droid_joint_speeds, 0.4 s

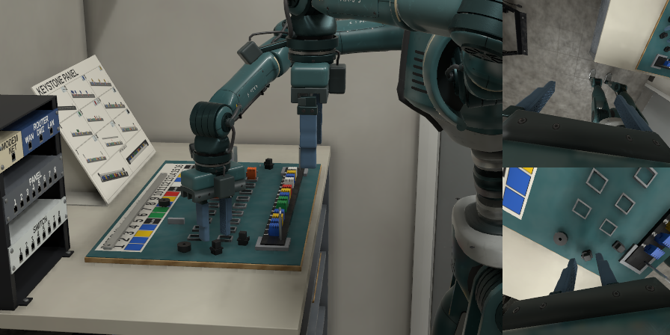R joints 86 5 -109 72 -89 71 112, 488 14 937, 0 0 -100, -70 -71 0, 35. L joints -9 110 29 134 117 -89 50, 292 297 1181, 0 0 -100, 0 -100 0, 110. Torso joints 499. Base. Camera 216 1381 1487, 14 -95 -30, -99 -14 -2

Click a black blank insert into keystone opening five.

[-0.09, -0.05, -0.04, -0.09, -0.05, -0.06, -0.08, 0.68, 0.00, 0.00, 0.00, 0.00, 0.00, 0.00, 0.00, 0.00, 0.000, 0.000, 0.000, 0.000]
